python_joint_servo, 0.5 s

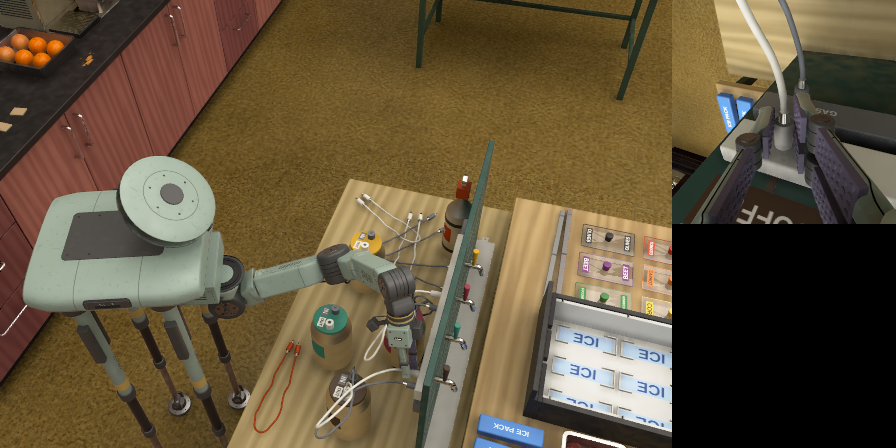R joints -1 110 56 62 83 106 129, 716 -359 385, 10 -37 -92, 33 89 -32, 16. Torso joints 540. Base. Camera 566 -1158 1822, 0 67 -75, 100 -4 -4
arm.servo_j([-0.023, 1.928, 0.974, 1.080, 1.444, 1.857, 2.243])
arm.gripper.move(0.016)
torso.move(0.540)
base.move(0.000, 0.000, 0.000)

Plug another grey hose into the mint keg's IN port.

arm.servo_j([-0.024, 1.941, 0.968, 1.069, 1.438, 1.867, 2.246])
arm.gripper.move(0.033)
